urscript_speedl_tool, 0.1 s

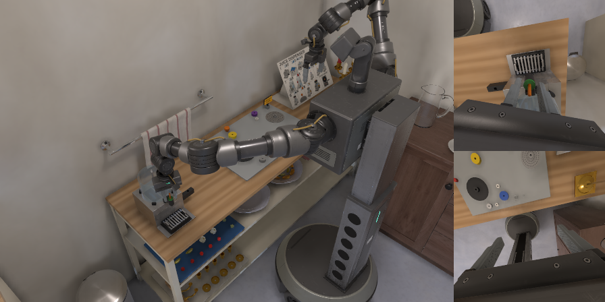R 374 917 1565, 0 100 0, 72 0 70, 110. L -283 1183 1052, 0 100 0, -92 0 -38, 33. Base. Camera 2094, -2 66 75, 100 4 0

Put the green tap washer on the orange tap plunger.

speedl(in_tool([0.000, 0.000, 0.000, 0.00, 0.00, 0.00]), a=5) # right
rq_move(0) # right
speedl(in_tool([-0.002, 0.002, -0.017, 0.00, 0.00, 0.00]), a=5) # left
rq_move(179) # left
set_base([0.000, 0.000, 0.00])
